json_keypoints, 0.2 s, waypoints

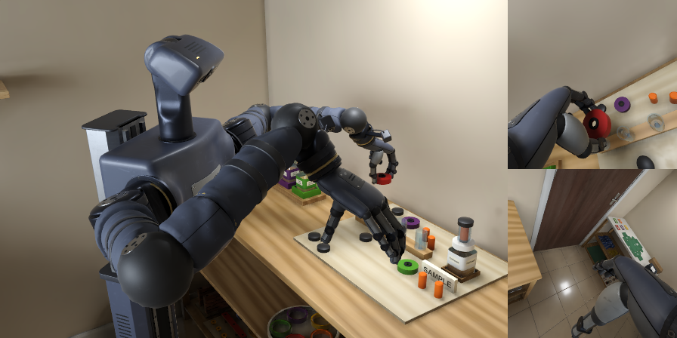R 486 -149 390, 0 0 -100, 100 0 0, 96, tips 15 -12 123, 21 106 124, 4 106 125, -13 107 122, -28 104 102. L 358 582 186, 2 0 -100, -48 -88 -1, 47, tips 15 -14 124, 24 -76 125, 6 -77 125, -10 -42 56, -22 -42 51. Base. Camera 683 -919 857, -41 83 -39, 90 42 -5
{"right": {"points": [486.1, -148.5, 509.8, 428.1, -148.5, 389.8, 544.1, -148.5, 389.7], "thumb": [14.9, -12.0, 123.1], "index": [21.1, 105.6, 124.2], "middle": [4.0, 106.3, 125.3], "ring": [-12.5, 106.7, 121.6], "little": [-28.1, 104.4, 102.2]}, "left": {"points": [356.4, 581.4, 305.9, 342.3, 552.2, 185.6, 374.2, 610.9, 186.2], "thumb": [15.0, -14.5, 124.4], "index": [24.0, -76.1, 125.5], "middle": [6.4, -76.5, 125.2], "ring": [-10.0, -42.2, 55.9], "little": [-21.8, -41.6, 50.6]}, "base": [0.0, 0.0, 0.000]}

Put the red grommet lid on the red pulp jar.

{"right": {"points": [485.9, -149.2, 509.2, 427.8, -149.2, 389.2, 543.8, -149.2, 389.2]}, "left": {"points": [318.2, 596.7, 305.9, 311.3, 570.7, 186.0, 325.3, 621.2, 185.7], "thumb": [17.2, -43.7, 117.5], "index": [21.9, -60.0, 122.4], "middle": [6.1, -61.3, 121.0], "ring": [-9.6, -41.0, 56.9], "little": [-20.7, -39.8, 52.0]}, "base": [0.0, 0.0, -0.001]}
